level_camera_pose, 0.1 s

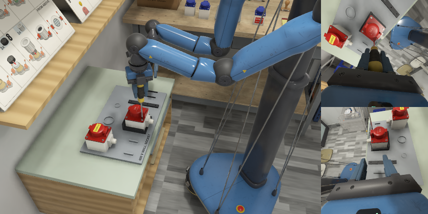R -59 861 1105, -8 64 -76, -99 0 11, 47. L -85 792 900, 0 100 0, 97 0 24, 30. Base. Camera 1025, -1 69 72, 100 1 0
R485715526492564424401500511047 L479698475500600500597500524030 B500500500

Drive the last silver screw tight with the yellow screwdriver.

L478698475500600500578500563000
